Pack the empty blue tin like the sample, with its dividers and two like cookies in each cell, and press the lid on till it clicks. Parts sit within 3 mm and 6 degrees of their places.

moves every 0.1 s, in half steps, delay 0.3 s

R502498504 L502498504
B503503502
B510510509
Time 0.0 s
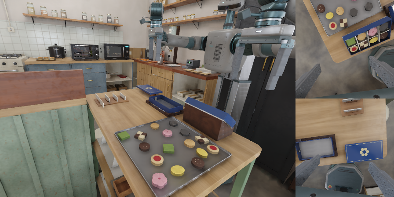C521 R508524481500600500474500597128e524491557 L587530369500600500474500597128e664498374

B520519518
B530529526
B537537532
B542543536
B544545538
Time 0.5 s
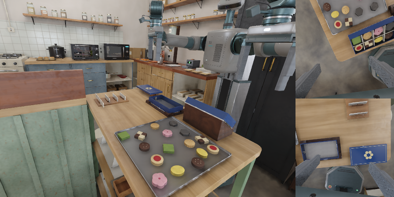C521 R507523470500600500471500596128e521491549 L589529362500600500471500596128e665498370

B544544539
B541541537
B536536532
L501494506 B529528525
B520519517
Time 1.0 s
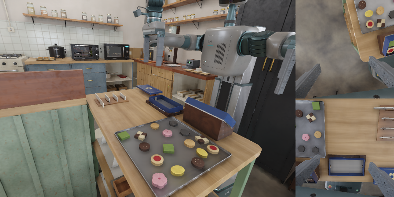C521 R503524421500600500458500591128e507490504 L599530325500600500458500591128e674498346

B509509509
hold
hold
hold
hold
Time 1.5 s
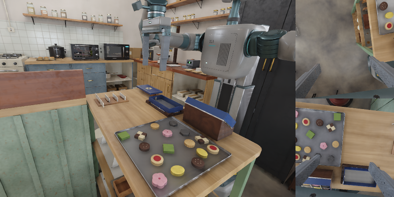C521 R504524398500600501452499588128e501491477 L606530308500600501452499588128e680497331

hold
hold
hold
hold
hold
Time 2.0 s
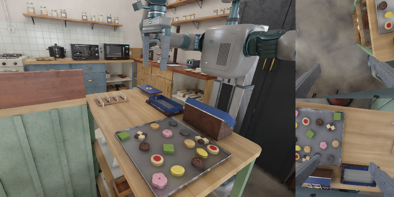C521 R504524399500600500452500588128e502491477 L606530309500600500452500588128e680498332

hold
hold
hold
hold
R493504510500506500460 L490496515
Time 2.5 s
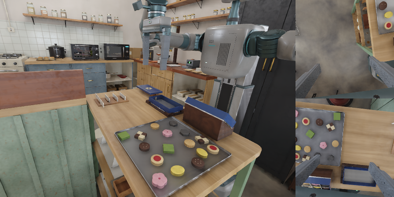C521 R504524399500600500452500588128e502491477 L606530309500600500452500588128e680498332

R482512515500512500460e490498518 L477496530
R463528525500524500460e477492533 L451496556e461504485
R444540534500536500460e467486550 L429496580499498502500e445502481
R433550543500544500460e463484560 L411496599e427498478
R425554548497548500482e464482565 L403496611500498500500e411500481
